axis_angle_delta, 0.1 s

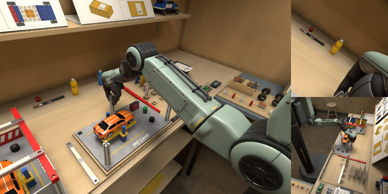R 415 -370 907, 4 -6 -100, 63 -77 7, 0, tips 20 44 147, 22 69 150, 9 54 76, -13 51 67. Base. Camera 326 148 1292, -6 -82 -57, -100 2 8

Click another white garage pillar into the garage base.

position: -0.1 0.1 -0.6; rotation: 0.63 0.78 0.01 0.7; thumb: 0.0 0.3 -0.1; index: 0.1 -0.4 -0.1; middle: 0.0 0.0 0.1; ring: 0.0 0.0 0.0
base: 0.0 0.0 0.0
